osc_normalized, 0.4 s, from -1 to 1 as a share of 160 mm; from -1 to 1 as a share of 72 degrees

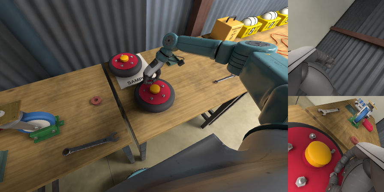R 513 -251 56, 0 -1 -100, -2 100 -1, 1, tips 18 35 106, 19 59 107, 7 43 72. L 434 438 631, 100 -9 2, -8 -96 -26, 96, tips 15 12 123, 21 -106 124, 4 -106 125. Base. Head -25 54. Camera 134 -31 535, 53 -25 -81, -42 -91 0

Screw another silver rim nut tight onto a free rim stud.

[-0.002, -0.012, 0.002, 0.002, -0.003, -0.430, 1.00, -0.004, -0.054, 0.044, -0.005, 0.046, 0.040, 0.000, 0.000, -0.006, 0.000, 0.000, 0.000, 0.000, 0.000, 0.000, -1.00, 0.000, 0.000, 0.000, 0.000, 0.000, 0.000, 0.000, 0.000, 0.000, 0.000, 0.000, 0.000, 0.000, 0.000]
